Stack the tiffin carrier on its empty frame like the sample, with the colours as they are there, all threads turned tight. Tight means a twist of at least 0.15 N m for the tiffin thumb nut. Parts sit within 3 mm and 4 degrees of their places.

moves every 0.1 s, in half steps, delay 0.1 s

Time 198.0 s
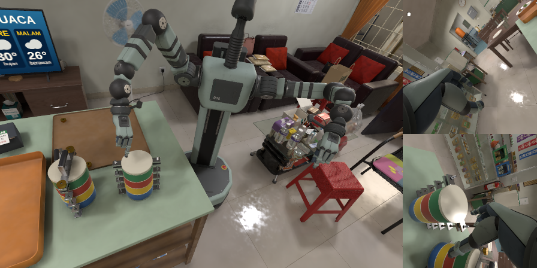C541 R441642382473594481555499416060t512490603i512588604m505537562r492534555e457559466 L617622367484594470544534583025t512487604i513435605m505464562r492466555e667598461

R401526536497504506500
R398528530496504507500
R399532526496504507500
R401534522497504508500
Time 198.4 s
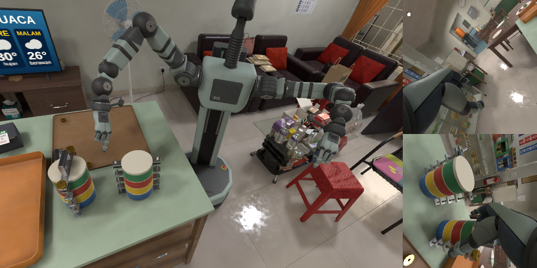C541 R418648389468592480552499415060t512490603i512588604m505537562r492534555e447565468 L617622367484594470544534583025t512487604i513435605m505464562r492466555e667598461

R401536519497504508500e449552502
R401538516496504507500e446560502
R399540514496504507500
R401540513496504507500
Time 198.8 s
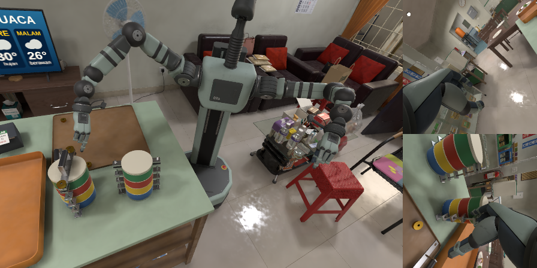C541 R398656392463590479550500414060t512490603i512588604m505537562r492534555e438575468 L617622367484594470544534583025t512487604i513435605m505464562r492466555e667598461

R402540512496504507500
R405540512496504507500
R418546510497504506500
R433552509497502506500
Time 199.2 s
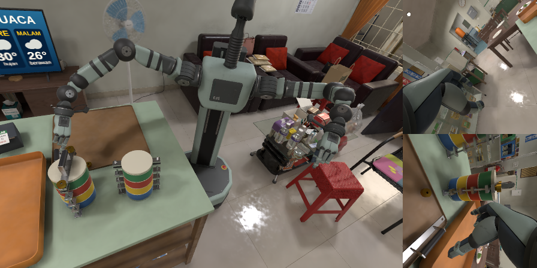C541 R374667394458588477547500412060t512490603i512588604m505537562r492534555e427597467 L616622367484594470544534583025t512487604i513435605m505464562r492466555e667598461

R462550507
R489542506499502501500
R501522501
hold
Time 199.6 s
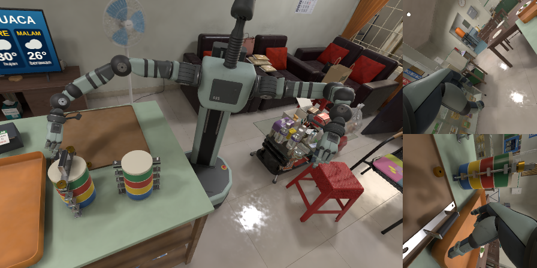C541 R366678396456587477546500411060t512490603i512588604m505537562r492534555e425608467 L616622367484594470544534583025t512487604i513435605m505464562r492466555e667598461

R503498503
R503498503
hold
hold
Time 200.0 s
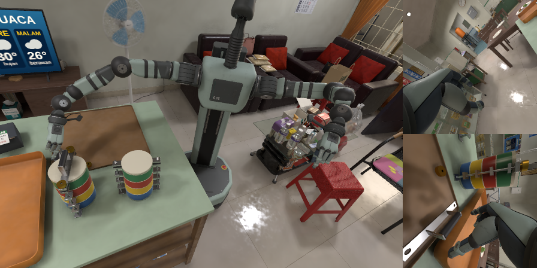C541 R366678396456587477546500411060t512490603i512588604m505537562r492534555e425609467 L616622367484594470544534583025t512487604i513435605m505464562r492466555e667598461

hold
hold
R504496501
R506496500
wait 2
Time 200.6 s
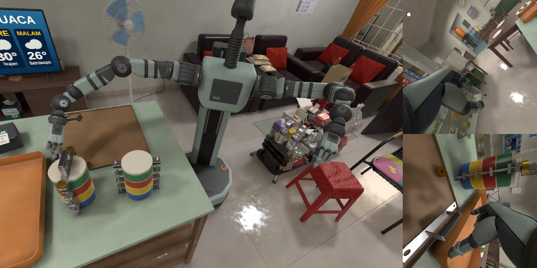C541 R367678395456587477546500411060t512490603i512588604m505537562r492534555e425608466 L616622367484594470544534583025t512487604i513435605m505464562r492466555e667598461

hold
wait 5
R504518507
R506536509501498501500
R504542507
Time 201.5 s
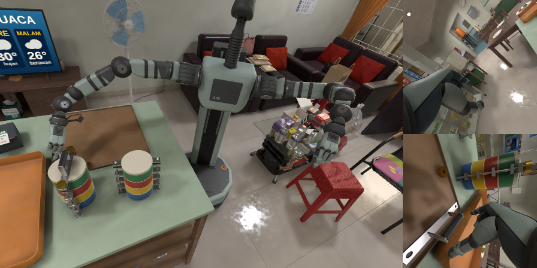C541 R367681396456587477546500411060t512490603i512588604m505537562r492534555e425609466 L617622367484594470544534583025t512487604i513435605m505464562r492466555e667598461

R503536503
R503520503
hold
hold
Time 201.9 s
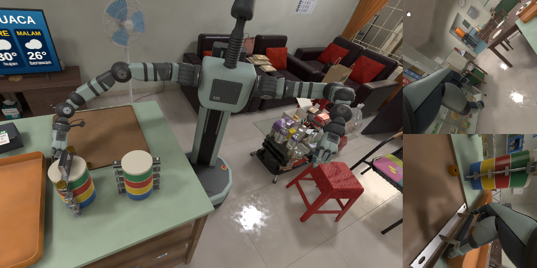C541 R367687396456587477547501412060t512490603i512588604m505537562r492534555e424614466 L616622367484594470544534583025t512487604i513435605m505464562r492466555e667598461

hold
hold
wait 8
R503498503497500500500t500504501i500499500
Rt500508501i500496501
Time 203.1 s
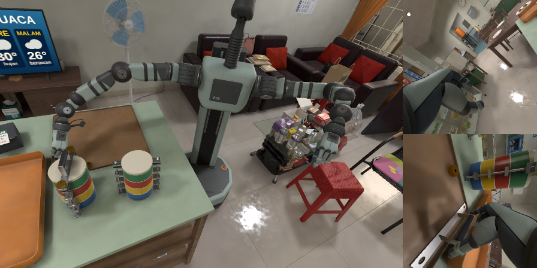C541 R367687396456587477547501412060t512490603i512588604m505537562r492534555e424614466 L616622367484594470544534583025t512487604i513435605m505464562r492466555e667598461

Rt500508501i500495501
Rt500503501i500501500
Rt500510502i500493502m500500499r500500499
Rt501521502i501482502m500500497r500500497
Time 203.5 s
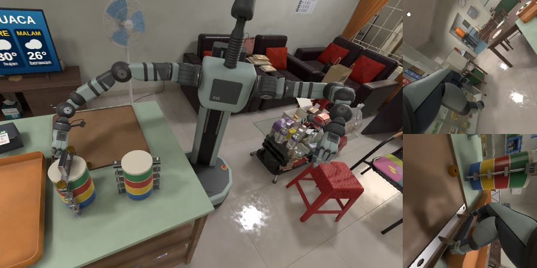C541 R367687396456586476547500412052t512495604i513583606m505537562r492534555e424614466 L616622367484594470544534583025t512487604i513435605m505464562r492466555e667598461

Rt501528501i501473502
Rm500500497
Rt501525500i501475501m500500497r500500498
Rr500500498
Rm500500497r500500498
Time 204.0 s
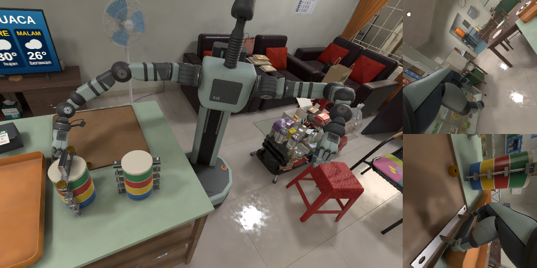C541 R367687396456586476547500412046t513500605i513580607m505537557r492534551e424614466 L616622367484594470544534583025t512487604i513435605m505464562r492466555e667598461

hold
Rm500500498r500500498
Rm500500498
hold
Rm500501498r500501498
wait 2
R504480501
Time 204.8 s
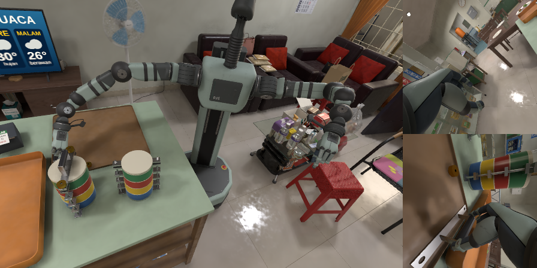C541 R367687396456586476547500412046t512500605i513580607m505538553r492535547e424614466 L616622367484594470544534583025t512487604i513435605m505464562r492466555e667598461

R506460503
R506444503
R506440506
R506446506
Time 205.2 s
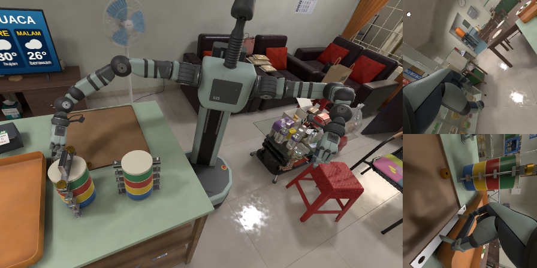C541 R368678396456586476547500412046t513500605i513580607m505538553r492535547e425608467 L616622367484594470544534583025t512487604i513435605m505464562r492466555e667598461

R504460507
R503478503
hold
R501498501
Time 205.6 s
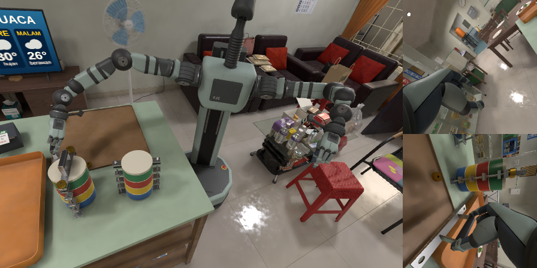C541 R369672397456586476547500412046t513500605i513580607m505538553r492535547e425601468 L616622367484594470544534583025t512487604i513435605m505464562r492466555e667598461

hold
R506496503
R521484507500492500500
R539466512500484500500
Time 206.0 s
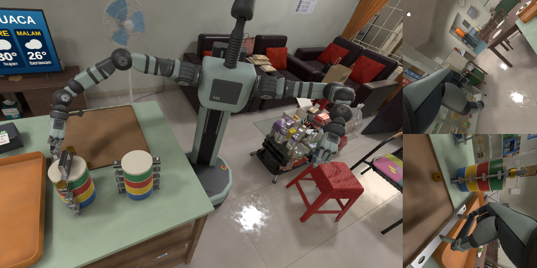C541 R369672397456587476548500412046t513500605i513580607m505538553r492535547e426601468 L616622367484594470544534583025t512487604i513435605m505464562r492466555e667598461

R558452516500476500500e513444521
R570442521500468500500
R578436522500466500500
R579436521500464500500e531438503
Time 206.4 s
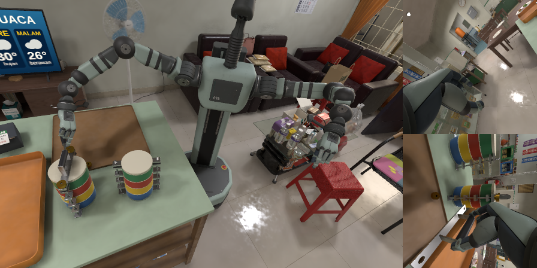C541 R385659401463586466567500426046t513500605i513580607m505538553r492535547e430585474 L616622367484594470544534583025t512487604i513435605m505464562r492466555e667598461

R582440512500462500500e533448488
R586444505500462500500e534454483
R588448495500462500500
R589452485500460500500
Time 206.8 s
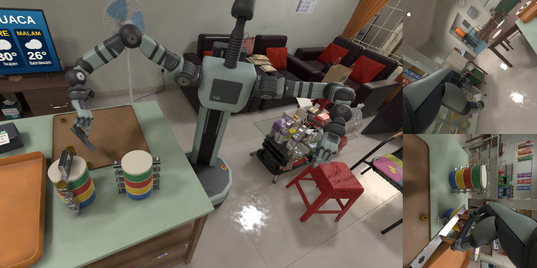C541 R403647402473586457585500448046t513500605i513580607m505538553r492535547e438574471 L616622367484594470544534583025t512487604i513435605m505464562r492466555e667598461

R589456477500460500500
R589462471501462499500
R588466464501462499500
R587470460500462500500
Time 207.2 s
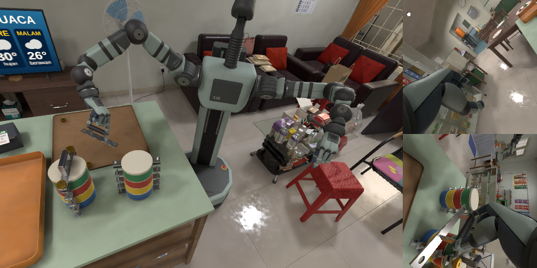C541 R421639396485586452596501472046t513500605i513580607m505538553r492535547e442570469 L617622367484594470544534583025t512487604i513435605m505464562r492466555e667598461

R585474458499464499500
R585474456499464499500
R583476453500464500500
R583476453500464500500
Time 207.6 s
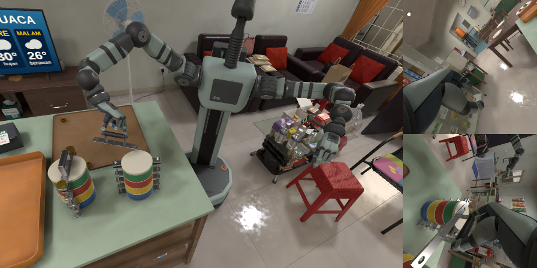C541 R441633385500586449600501500046t513500605i513580607m505538553r492535547e445570462 L617622367484594470544534583025t512487604i513435605m505464562r492466555e667598461

R580478456499468499500
R571480461497472500500
R555482471497478500500
R537486481499484499500
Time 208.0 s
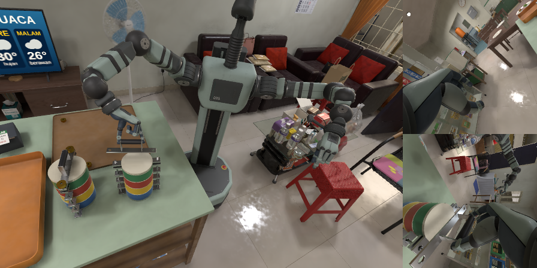C541 R458629375511586450597501524046t513500605i513580607m505538553r492535547e447575453 L617622367484594470544534583025t512487604i513435605m505464562r492466555e667598461

R517494492
R503498500500498500500
hold
hold
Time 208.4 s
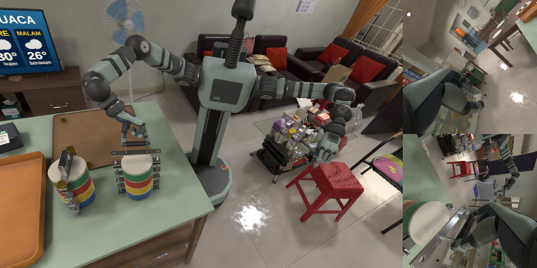C541 R461628373514586451596501529046t513500605i513580607m505538553r492535547e447578450 L617622367484594470544534583025t512487604i513435605m505464562r492466555e667598461

hold
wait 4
R500500506
hold
hold
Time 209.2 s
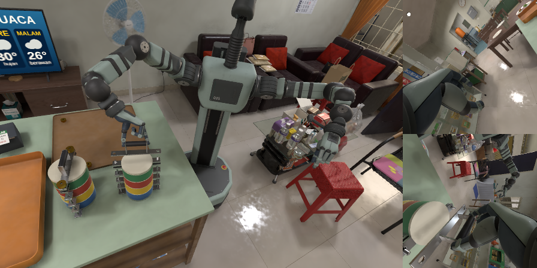C541 R461628374514586451596501529046t513500605i513580607m505538553r492535547e447578450 L617622367484594470544534583025t512487604i513435605m505464562r492466555e667598461

hold
R499516501499498499500
R497532503
R496532504499498499500
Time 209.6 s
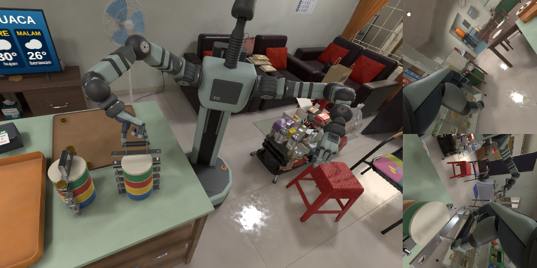C541 R461631374515585450596500529046t513500605i513580607m505538553r492535547e447579449 L617622367484594470544534583025t512487604i513435605m505464562r492466555e667598461

R499522504
R500512503
hold
hold
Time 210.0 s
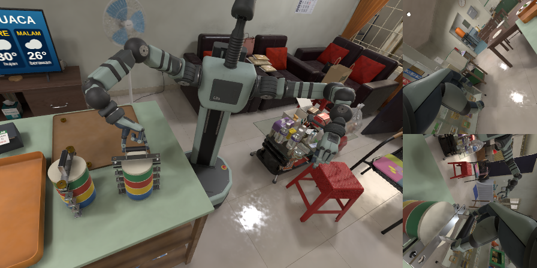C541 R460635374516585450595500530046t513500605i513580607m505538553r492535547e447580448 L617622367484594470544534583025t512487604i513435605m505464562r492466555e667598461

hold
R500500503
R501502501499500499500
R501504501
hold
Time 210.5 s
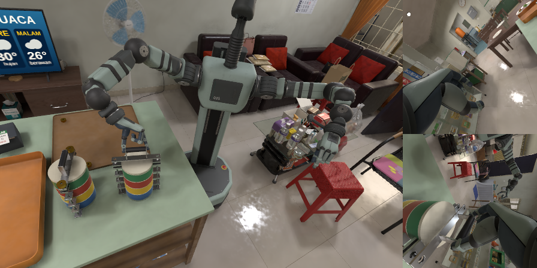C541 R461636373516585450595500530046t513500605i513580607m505538553r492535547e447580448 L617622367484594470544534583025t512487604i513435605m505464562r492466555e667598461

R501502504
R501504504
R500504503
R500504503t502525500r500501500
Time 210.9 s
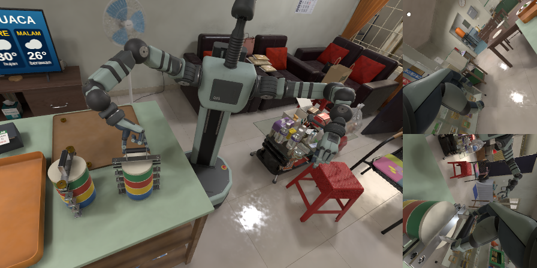C541 R461637373516585450595500530046t513500605i513580607m505538553r492535547e447580447 L617622367484594470544534583025t512487604i513435605m505464562r492466555e667598461

hold
hold
hold
R501506501e496504501
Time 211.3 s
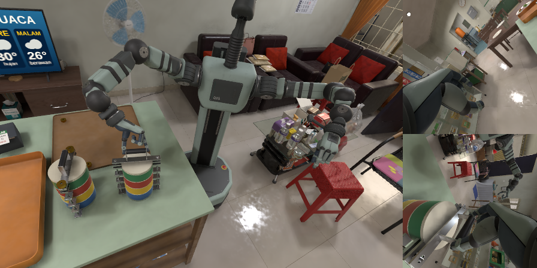C541 R461638373516585450595499530046t513500605i513580607m505538553r492536547e447581447 L617622367484594470544534583025t512487604i513435605m505464562r492466555e667598461

R501512501
R500512503
R500510503
hold
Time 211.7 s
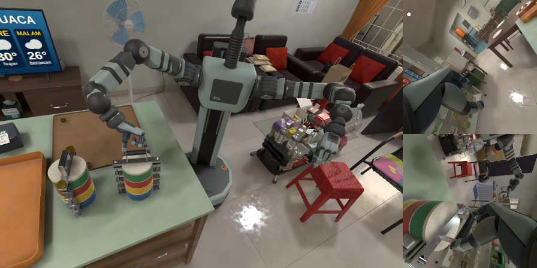C541 R461640373517585450595499530046t514500605i513580607m505538553r492536547e447581447 L617622367484594470544534583025t512487604i513435605m505464562r492466555e667598461

R500502506
hold
hold
R501502501500498500500t501519500i500482501
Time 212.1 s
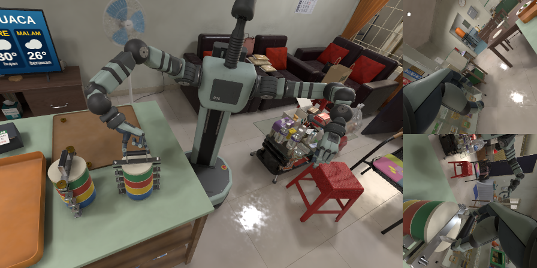C541 R461640373516585449595500530046t512500605i513580607m505538553r492536547e447581447 L617622367484594470543534583025t512487604i513435605m505464562r492466555e667598461

Rt500506501i500494501
Rt500499500i500501500
hold
R500500503
Rt501500500i501500500
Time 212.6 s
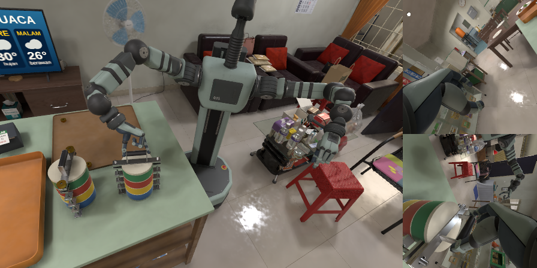C541 R461641373517585449595500531050t512497605i512582606m505538553r492536547e447581447 L617622367484594470544534583025t512487604i513435605m505464562r492466555e667598461

R500498503t501498500i501501500
R500494503t500497500i500502500
R500474503
R500454503
R500448503i500501500
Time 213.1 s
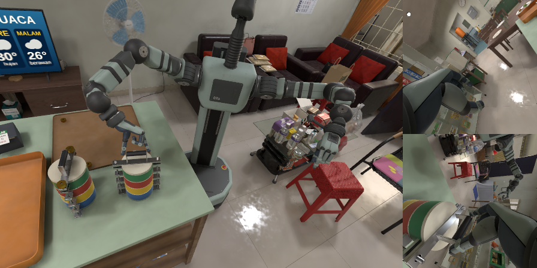C541 R461635373517585449595500531053t512494605i513582606m505538553r492536547e446580448 L617622367484594470544534583025t512487604i513435605m505464562r492466555e667598461

R500456503t500497499i500504499m500499504r500499503
R501474501t500496499i500505498m500498506r500498505
R501492501i500505499m500499506r500498506
Ri500504499m500500505
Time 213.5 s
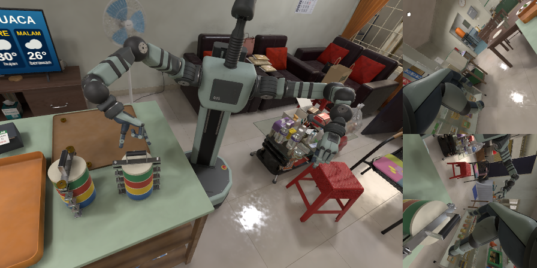C541 R461629373517585449595500531056t512491604i513585605m505536557r492535551e446579450 L617622367484594470543534583025t512487604i513435605m505464562r492466555e667598461

Rt500499500m500501504r500500503
Rt500499500r500500502
hold
Ri501501500m500500504
Ri503501500m499504519
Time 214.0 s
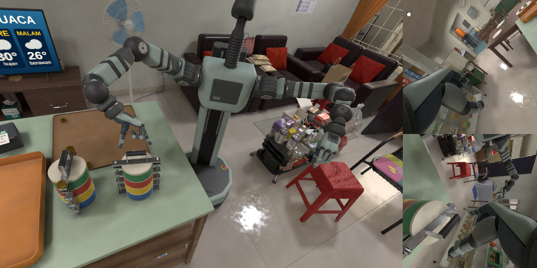C541 R461629373517585449595500531060t512490603i513588604m505537562r492534555e446579450 L617622367484594470544534583025t512487604i513435605m505464562r492466555e667598461

Ri506501500m499523537
Ri506501500m500543537
Ri503501500m501544523
Ri502501500m501532507
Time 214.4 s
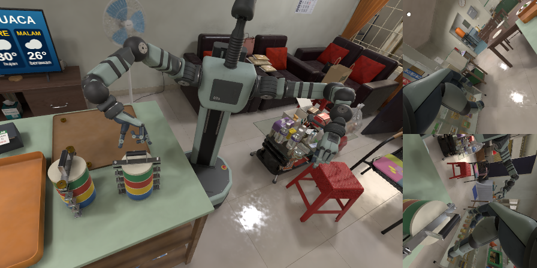C541 R461629373517585449595500531070t512490603i518588605m504557599r492534555e446579450 L617622367484594470544534583025t512487604i513435605m505464562r492466555e667598461

Ri501501500m501516500
hold
R497500506500504500500t500505501i500498500m500499499
R480504520503514500500t500509501i500495501m500494500
